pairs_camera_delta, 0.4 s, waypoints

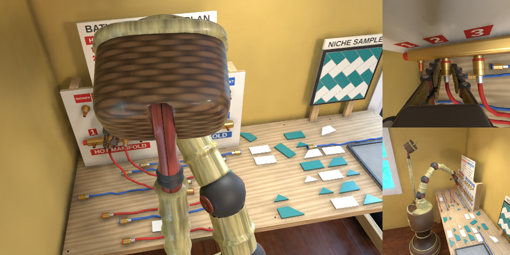R -352 69 1346, -35 49 80, 94 15 31, 22. Base. Camera 1057, -3 -78 -62

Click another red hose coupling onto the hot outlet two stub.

position x=+1 y=+0 z=+1 rotation rx=+0.5 ry=+0.4 rz=+0.3 grip=+16 | base forward=+0 left=+0 turn_left=+0.0
